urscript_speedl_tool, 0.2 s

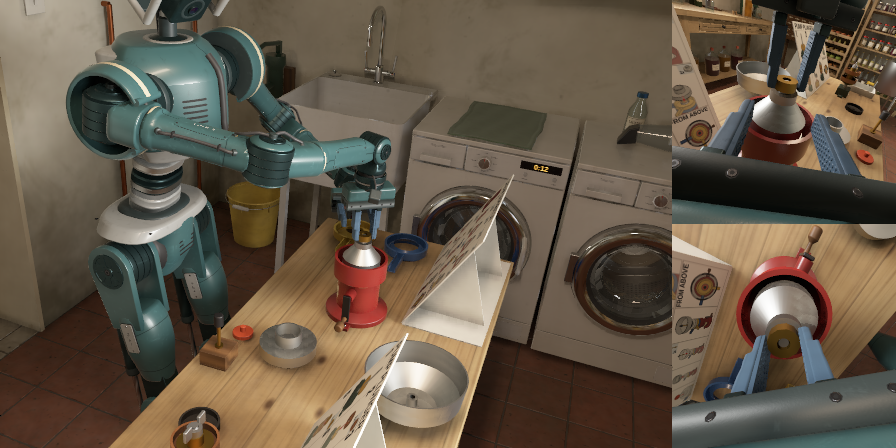R 114 703 1328, -1 100 0, -95 0 -30, 31. L 104 713 1410, 12 10 -99, -99 0 -12, 60. Base. Camera 914, 3 46 89, 100 -7 0

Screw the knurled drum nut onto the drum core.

speedl(in_tool([0.003, 0.001, 0.001, 0.02, -0.01, 2.00]), a=5) # right
rq_move(208) # right
speedl(in_tool([0.000, 0.000, 0.000, 0.00, 0.00, 0.00]), a=5) # left
rq_move(115) # left
set_base([0.000, 0.000, 0.00])
